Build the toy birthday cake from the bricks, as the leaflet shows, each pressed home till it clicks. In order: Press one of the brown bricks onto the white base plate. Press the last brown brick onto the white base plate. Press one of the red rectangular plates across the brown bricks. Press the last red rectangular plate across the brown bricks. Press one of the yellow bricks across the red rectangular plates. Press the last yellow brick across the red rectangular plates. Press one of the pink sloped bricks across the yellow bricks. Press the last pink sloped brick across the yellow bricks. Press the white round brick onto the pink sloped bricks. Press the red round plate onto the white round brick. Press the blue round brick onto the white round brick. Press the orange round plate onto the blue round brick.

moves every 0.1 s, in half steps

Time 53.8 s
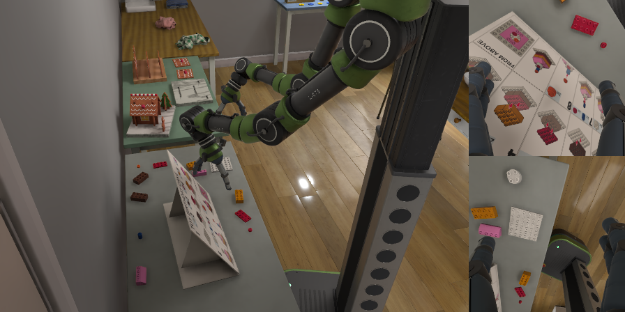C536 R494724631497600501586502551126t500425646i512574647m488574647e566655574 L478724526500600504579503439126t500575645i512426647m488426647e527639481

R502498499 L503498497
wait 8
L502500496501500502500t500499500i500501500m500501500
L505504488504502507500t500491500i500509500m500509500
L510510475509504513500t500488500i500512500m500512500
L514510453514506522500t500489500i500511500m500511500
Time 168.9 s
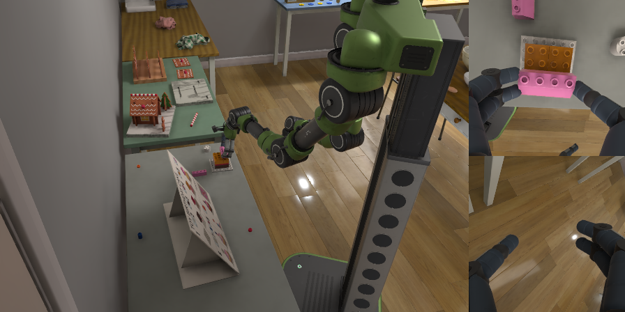C536 R546787660466571562523443578071t500456645i512544646m488544646e608708568 L487755611474597495481500598057t500537638i512463639m488463639e545690520

hold
hold
L502504499
L502510499
L502512499
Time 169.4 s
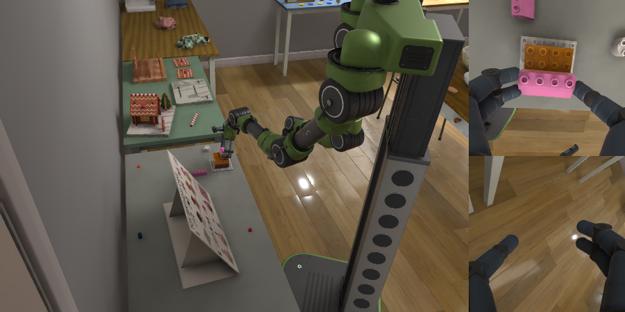C536 R546787660466571562523443578071t500456645i512544646m488544646e608708568 L487756611474597495481500598057t500537638i512463639m488463639e545690520

L502510499
L504506499
hold
L502500499
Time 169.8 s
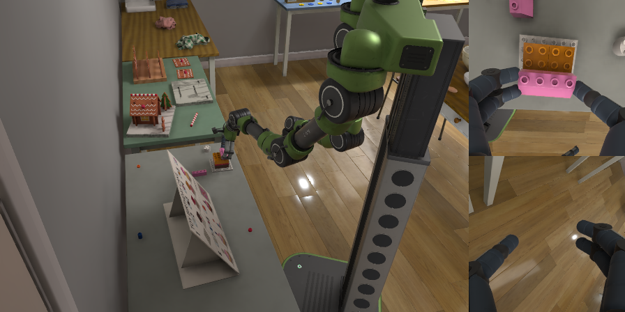C536 R546787660466571562523443578071t500456645i512544646m488544646e608708568 L487757611474597495481500598057t500537638i512463639m488463639e545690521

L499500498
L499502496
L500504494
L500512494
L499522496
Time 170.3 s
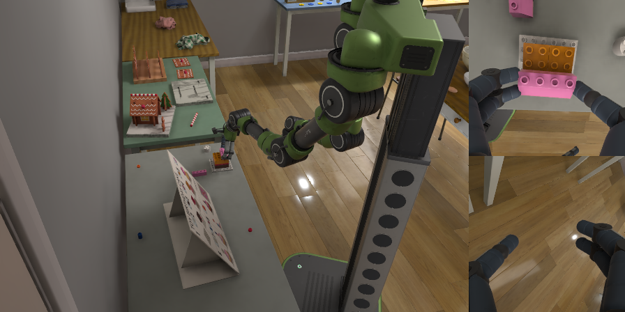C536 R547787660466571562523443578071t500456645i512544646m488544646e608708568 L487758611474597496481500598057t500537638i512463639m488463638e545690521

L499530496499500498500
L498538494
L498536494
L498530494t500473490i500523495m500523495
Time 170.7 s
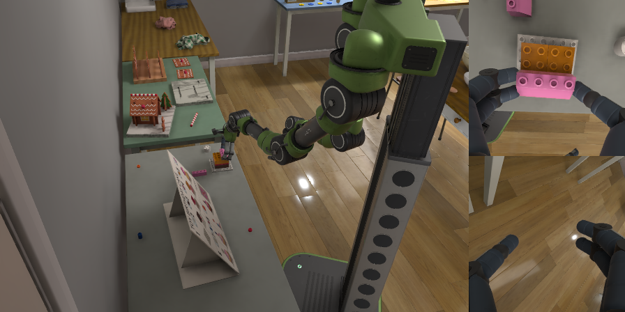C536 R547787660466571562524442578071t500456645i512544646m488544646e607707568 L487759611474596495481500598057t500536637i512462638m488462637e544688522

L502514493
L502498493
L502496493
hold
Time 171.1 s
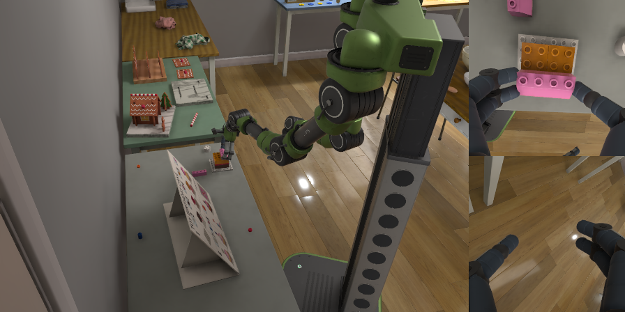C536 R546788661466571562523443578071t500456645i512544646m488544646e607708568 L487759611475597494481501598057t500536637i512462638m488462638e544689522

hold
L503498495
hold
hold
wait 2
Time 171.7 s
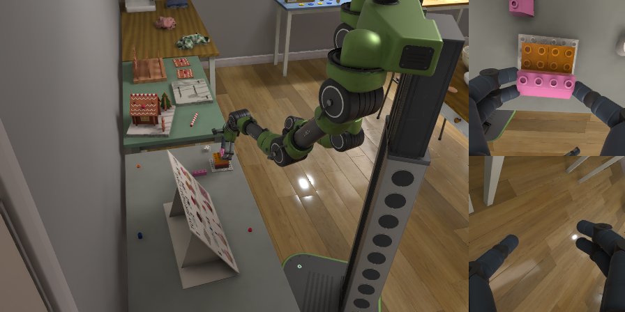C536 R546787660466571562523443578071t500456645i512544646m488544646e608708568 L487758611475597495481501598057t500536637i512462639m488462638e545689521

L502500499
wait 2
L502500499t500479494i500518497m500518497
L502502499t500493499i500506500m500506500
Lt500501501i500500501m500500501
Lt500502503i500498503m500498503
Lt500503505i500497505m500497505
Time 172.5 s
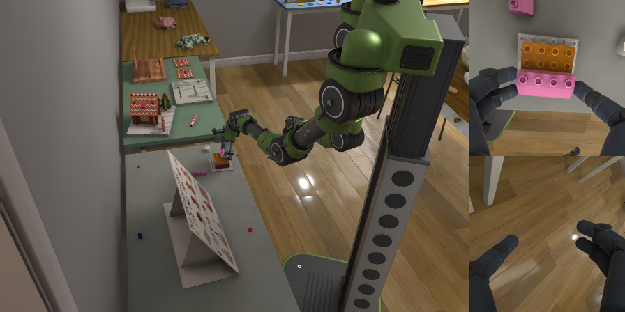C536 R547787660466571562523443578071t500456645i512544646m488544646e608708568 L487759611475597495481501598062t500538639i512459641m488459640e544689521

Lt500503507i500497507m500497507
Li500498504
Lt500503503
Lt500503501
hold
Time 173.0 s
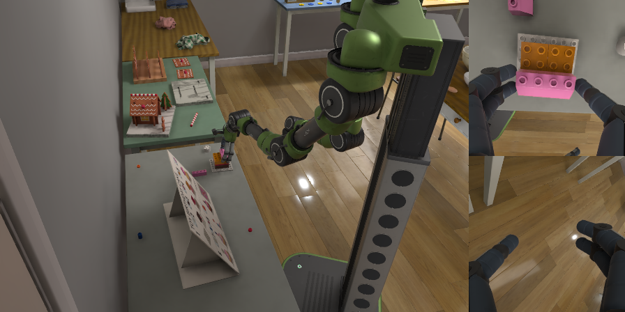C536 R547787660466571562523443578071t500456645i512544646m488544646e608708568 L487759611475597495481500598069t500542645i512456646m488456646e544689521

L500496497t500502500
hold
hold
hold
L503480497
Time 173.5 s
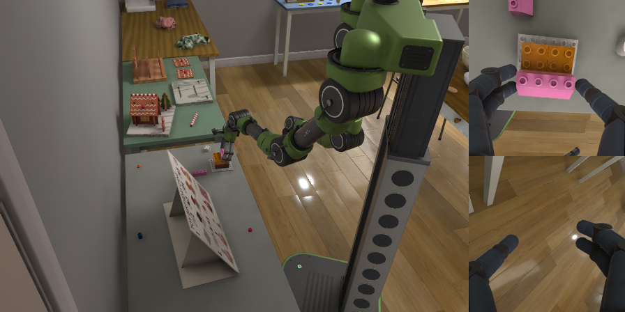C536 R546787660466571562523443578071t500456645i512544646m488544646e608708568 L487759611475597495481500598071t500544645i512456646m488456646e544689521

Rt500504500i500497500m500497500 L502460496
R504494499500496497500t500500499i500499500m500499500 L497442487501502504500
R506490500500494494500t500504500i500496500m500496500 L490436474504504507500
R510486502499492493500t500499499i500500499m500500499 L479424452509506513500
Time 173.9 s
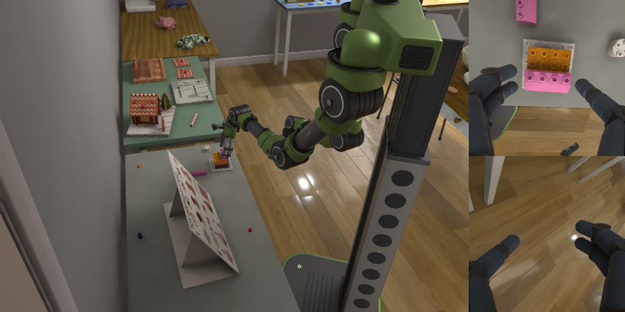C536 R547787660466571561521442579067t500457645i512542646m488542646e608708568 L486751609473596496482499598071t500544645i512456646m488456646e546692518

R510486502498492491500t500499499i500500498 L472416432514508519500
R510486502498492491500 L464410417515510524500
R507486502498492491500i500501499 L462410408517510525500
R508484503498490491500 L461412407515510527500
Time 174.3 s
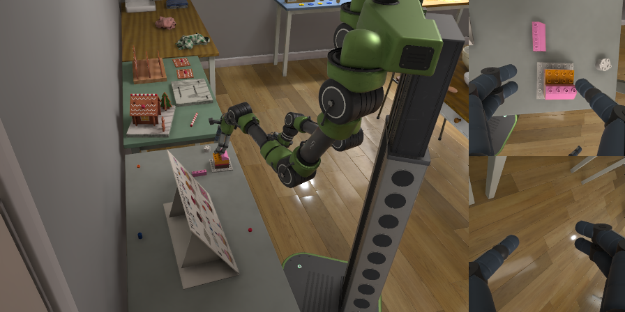C536 R548785661467574559514442581068t500457644i512542644m488542645e607708569 L480735597461592506489488599071t500544645i512456646m488456646e550700504

R508484503498490491500 L459414405515510527500
R511484504498488491500 L458414407511510525500
R513482502496488490500 L458414407508510522500
R514480504498486489500 L458414407506510522500
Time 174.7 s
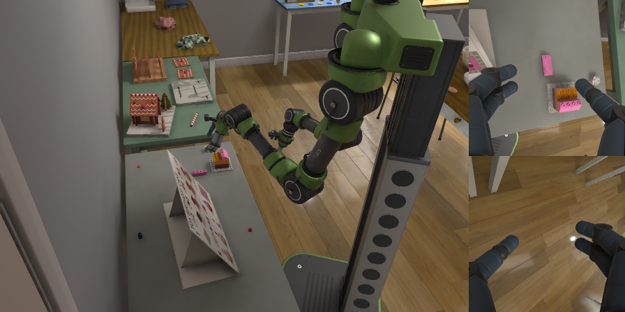C536 R550782662467577555505443582068t500457644i512542644m488542645e606708570 L473720581449584516497479598071t500544645i512456646m488456646e554704491

R512478505498488489500 L459416405502510520500
R511480504498488489500 L459414405499510520500
R511480504496488490500 L461414407496510517500
R511482504496488490500 L459414408496510517500
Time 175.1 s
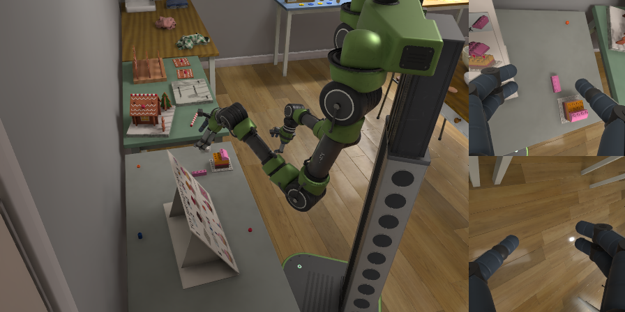C536 R552779662468580551495444583068t500457644i512542644m488542645e605708572 L465705565441578520506479598071t500544645i512456646m488456646e555706486

R511484504496488490500 L459416408496510514500
R510484502498488491500 L459414408493510514500
R508484503499488490500 L458414407492510512500
R508482503498488491500 L459412408491510511500
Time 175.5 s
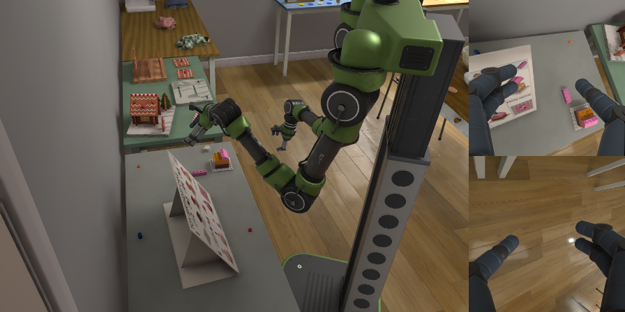C536 R554776663469582548486446583068t500457644i512542644m488542645e604708574 L457690549435573522514483598071t500544645i512456646m488456646e550705484

R510482505496488490500 L459414408489510509500
R511484504498490491500 L462420414488508508500
R510486502498490491500 L465426421488508508500
R507490502499492493500 L473440436490506506500
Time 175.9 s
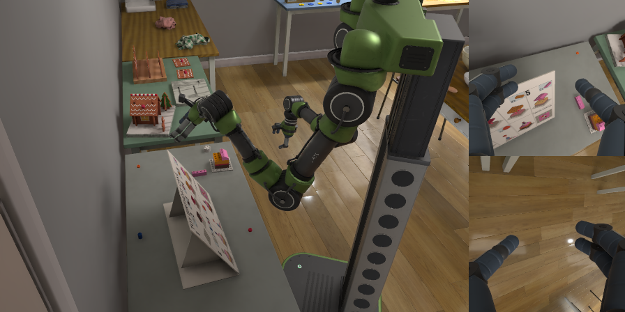C536 R555774664471585544477449583068t500457644i512542644m488542645e603708576 L450676534433571521521490597071t500544645i512456646m488456646e539702484

R504490502499494496500 L479452449493504504500
R504494502 L488470468
hold
hold
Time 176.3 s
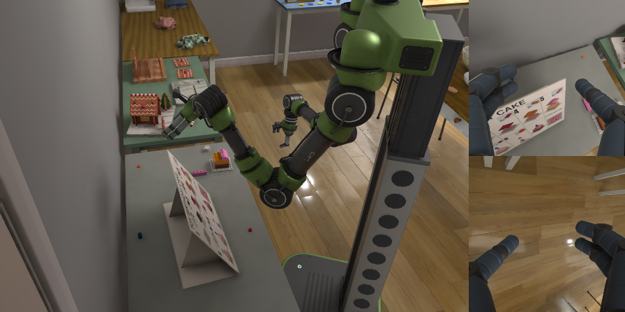C536 R556773664471586543474450582068t500457644i512542644m488542645e603708576 L447670527432571521523493597071t500544645i512456646m488456646e532699483

R502498499
hold
hold
hold
L503500500
R500498497
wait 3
R502496499 L502496499
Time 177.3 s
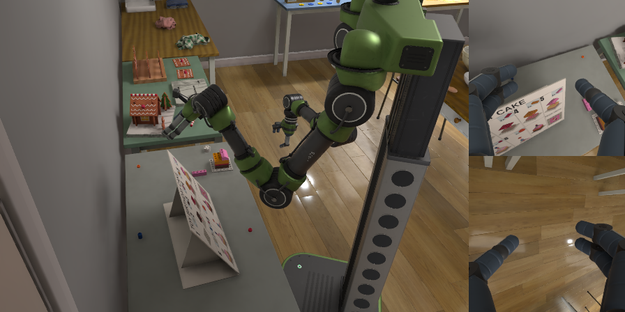C536 R556773664471586543474450582068t500457644i512542644m488542645e603708576 L447670527432571520522494597071t500544645i512456646m488456646e532699483

R502486499e498488501 L502488499e500488500
R502472499e500474503 L502474499e500474500
R502458499e500458503 L503458497e500458500
R502444499e498452501 L503444497e496448501
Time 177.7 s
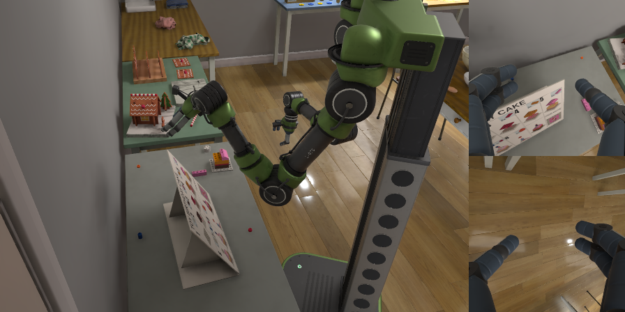C536 R556769664471586543474450582068t500457644i512542644m488542645e603705576 L447666527432571520523494597071t500544645i512456646m488456646e532695483

R502436499e498448501 L503436497e491444502
R502438499e498448501 L502438499e491444502
R502446499e500448503 L502444499e496446501
R502448499e500448503 L502448499e500448500
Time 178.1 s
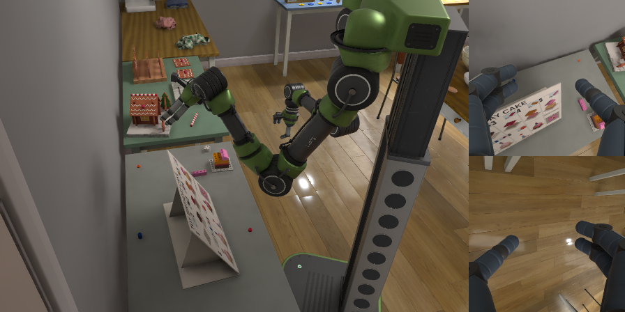C536 R556758664471586543474450582068t500457644i512542644m488542645e603695576 L447655527432571520522494597071t500544645i512456646m488456646e531686483

R502448499e500448503 L502448499e500448500
R502448499e500448503 L503448497e500448500
R502446499e500448503 L503446497e498448501
R502448499e500448503 L503448497e500448500
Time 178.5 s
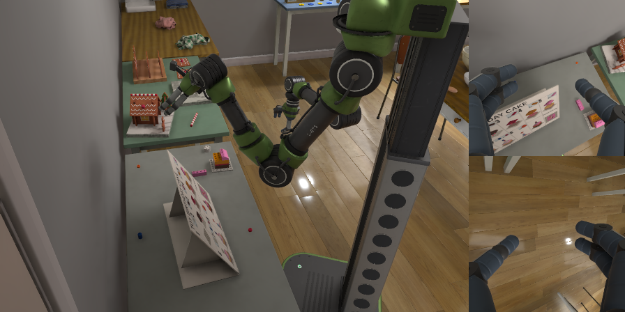C536 R556749664471586543474450582068t500457644i512542644m488542645e603686576 L447646527432571520522494597071t500544645i512456646m488456646e531677483

R502448499e500448503 L502448499e500448500
R502448499e500448503 L502450499e500448500
R502448499e500448503 L502448499e500448500
R502452499e500448503 L502452499e503450500
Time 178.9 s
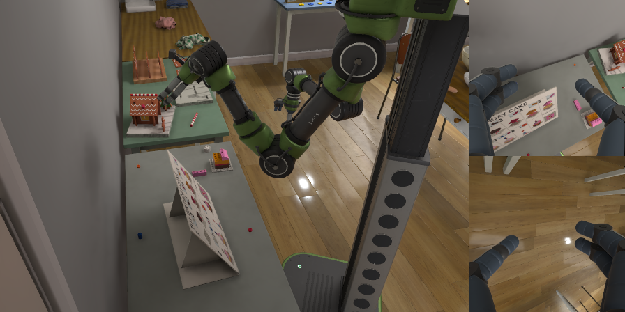C536 R556740664471586543474450582068t500457644i512542644m488542645e603677576 L447637527432571520522494597071t500544645i512456646m488456646e531667483

R502462499e498450504 L503462497e509454498
R502476499e498466504 L503478497e509470498
hold
R502496499
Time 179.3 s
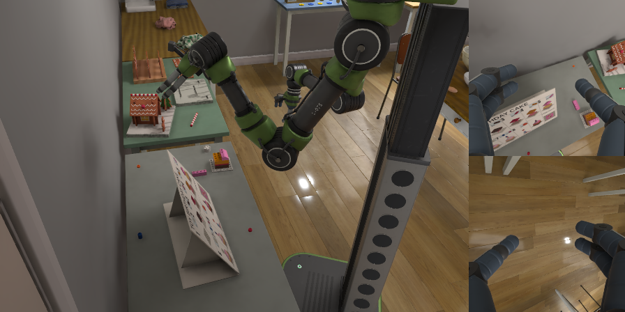C536 R556735664471586543474450583068t500457644i512542644m488542645e603671576 L447633527432571520523494597071t500544645i512456646m488456646e533662483

hold
L502496499
hold
hold
B500500503
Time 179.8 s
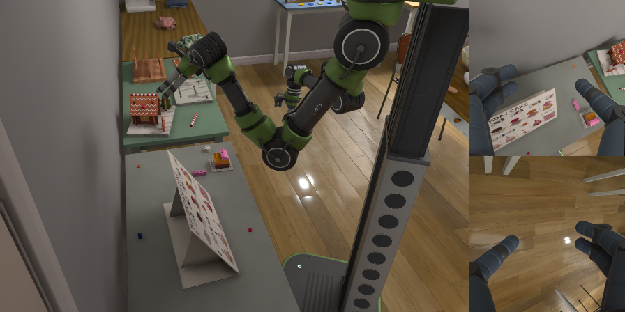C536 R556735664471586543474450582068t500457644i512542644m488542645e603671576 L447633527432571520522494597071t500544645i512456646m488456646e533662483

B500498510
B500497519
B500495529
B500494537
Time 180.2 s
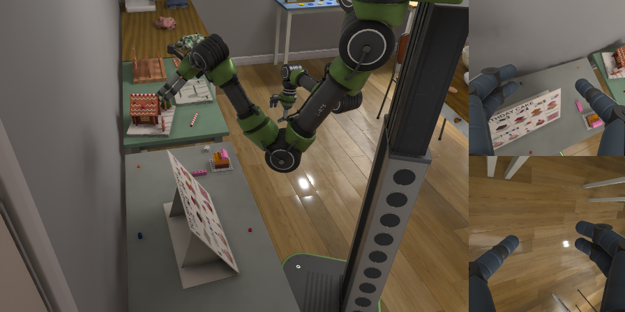C536 R548735662469586541470450581068t500457644i512542644m488542645e600671577 L447632520431571517517494598071t500544645i512456646m488456646e535662480

B501492545
B501491552
B501490559
B501490565
